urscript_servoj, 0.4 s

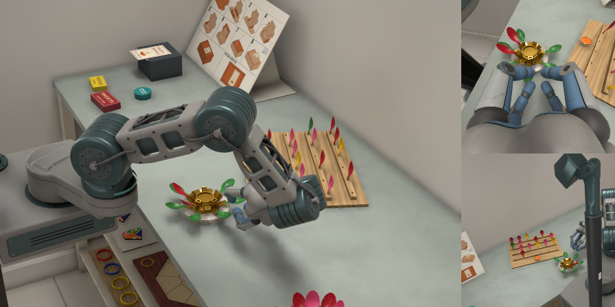R joints 69 -24 58 93 -71 56 45, 425 -160 80, -8 83 -56, 78 -30 -55, 23, tips 0 -21 156, 21 0 156, 0 21 157, -21 0 157. Torso joints 586. Base. Camera -285 -1374 1085, 42 74 -53, 88 -48 1
servoj([1.2008, -0.4269, 1.0156, 1.6216, -1.2423, 0.9725, 0.7790])
rq_move(218)
set_thumb([0.000, -0.021, 0.156])
set_index([0.021, 0.000, 0.156])
set_middle([0.000, 0.021, 0.157])
set_ring([-0.021, 0.000, 0.157])
set_torso([0.586])
set_base([0.000, 0.000, 0.0000])

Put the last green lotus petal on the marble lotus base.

servoj([1.1596, -0.7400, 0.7904, 1.6372, -0.9833, 0.7778, 0.6765])
rq_move(211)
set_thumb([0.000, -0.023, 0.157])
set_index([0.023, 0.000, 0.157])
set_middle([0.000, 0.023, 0.157])
set_ring([-0.023, 0.000, 0.158])
set_base([0.000, 0.000, 0.0005])
